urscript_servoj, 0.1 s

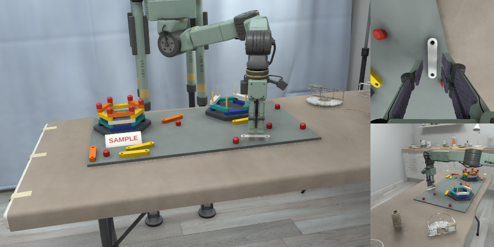R joints -49 104 98 71 74 87 -93, 832 142 56, 0 -1 -100, 95 -31 0, 33. Torso joints 549. Base. Camera 1828 -242 470, -92 16 -36, 18 98 -4
servoj([-0.8483, 1.8139, 1.7087, 1.2348, 1.2895, 1.5247, -1.6205])
rq_move(185)
set_torso([0.549])
set_base([0.000, 0.000, 0.0000])

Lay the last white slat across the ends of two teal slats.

servoj([-0.8492, 1.8076, 1.7131, 1.2389, 1.2948, 1.5167, -1.6227])
set_base([0.000, 0.000, -0.0001])
